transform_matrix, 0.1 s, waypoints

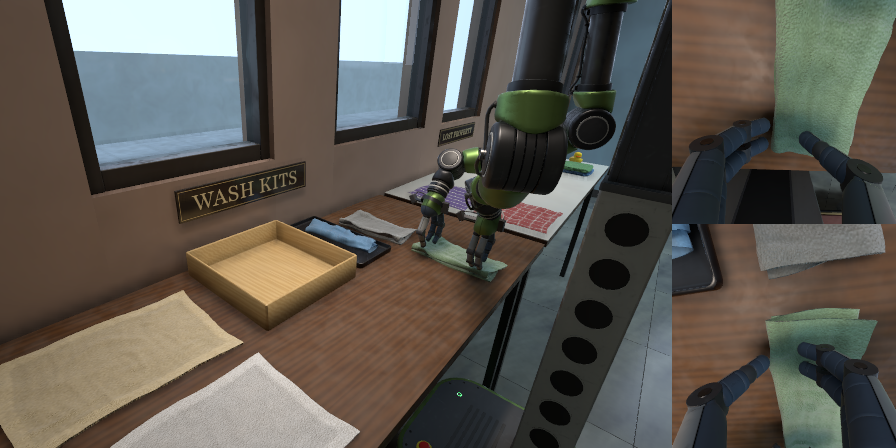R 323 -48 50, 0 1 -100, -6 -100 -1, 30, tips 0 -24 145, 12 23 146, -12 23 147. L 157 -35 50, -1 -1 -100, -7 -100 1, 32, tips 0 25 145, 12 -24 147, -12 -24 147. Base. Camera -101 925 546, 57 -71 -41, -77 -64 4
right matrix: 0.998 -0.063 0.000 0.323 -0.063 -0.998 0.013 -0.048 -0.001 -0.013 -1.000 0.050; gripper: 0.030; thumb: 0.000 -0.024 0.145; index: 0.012 0.023 0.146; middle: -0.012 0.023 0.147
left matrix: 0.998 -0.066 -0.005 0.157 -0.066 -0.998 -0.008 -0.035 -0.005 0.009 -1.000 0.050; gripper: 0.032; thumb: 0.000 0.025 0.145; index: 0.012 -0.024 0.147; middle: -0.012 -0.024 0.147
base: 0.000 0.000 0.000

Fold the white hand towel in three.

right matrix: 0.997 -0.072 -0.003 0.330 -0.072 -0.997 0.019 -0.042 -0.005 -0.019 -1.000 0.080; gripper: 0.031; thumb: 0.000 -0.025 0.145; index: 0.012 0.023 0.147; middle: -0.012 0.023 0.146
left matrix: 0.997 -0.075 -0.002 0.165 -0.075 -0.997 -0.016 -0.028 0.000 0.016 -1.000 0.080; index: 0.012 -0.024 0.146
base: 0.000 0.001 0.000
